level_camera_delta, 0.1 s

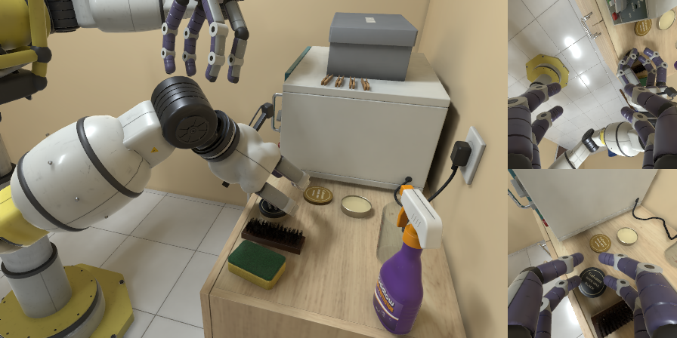R 64 435 658, 50 72 48, 69 0 -73, 30, tips 29 -30 232, 29 26 231, -29 38 234, -29 -39 234. L -121 201 798, -12 96 -25, 68 -11 -73, 139, tips 29 83 235, 29 -82 235, -29 -83 234, -29 82 235. Camera 501, 0 51 86, 100 -1 0

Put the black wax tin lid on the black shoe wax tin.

R500505500500500500499t500500500i500500500m500487497r500513497 L500500500500500500501t500500500i500500500m500500501r500500500
